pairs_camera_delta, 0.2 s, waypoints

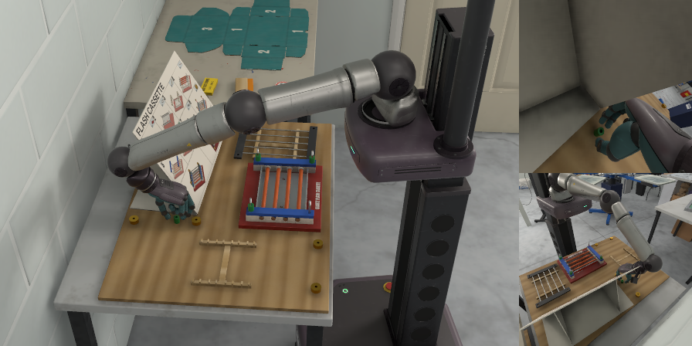R -226 111 1936, 1 78 63, 98 -12 13, 24, tips 15 27 124, 24 67 125, 7 66 126, -10 40 66, -22 39 60. Base. Camera 1345, -1 -78 -63

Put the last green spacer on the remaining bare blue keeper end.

position x=+0 y=+8 z=+7 rotation rx=+0.0 ry=+0.0 rz=+0.0 grip=-1 thumb thumb_x=+0 thumb_y=+0 thumb_z=+0 index index_x=+0 index_y=+0 index_z=+0 middle middle_x=+0 middle_y=+0 middle_z=+0 ring ring_x=+0 ring_y=+0 ring_z=-1 little little_x=+0 little_y=+0 little_z=+0 | base forward=+0 left=+0 turn_left=+0.0
